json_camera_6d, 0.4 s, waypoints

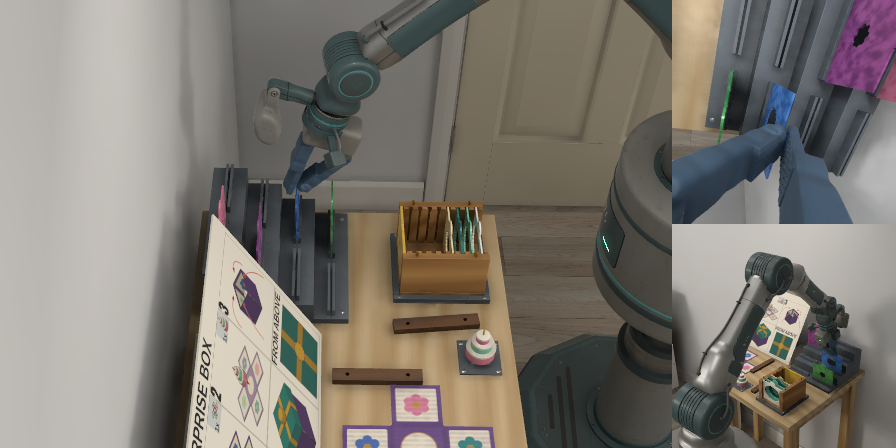R -65 -64 1713, -35 65 68, -94 -24 -25, 1. Camera 2122, 2 -69 -72
{"arm": {"position": [-0.065, -0.064, 1.713], "rotation": [-0.003, 0.724, -0.690, -0.938, -0.242, -0.250], "gripper": 0.001}}

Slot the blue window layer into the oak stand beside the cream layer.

{"arm": {"position": [-0.042, -0.103, 1.665], "rotation": [-0.004, 0.724, -0.690, -0.937, -0.244, -0.251], "gripper": 0.000}}
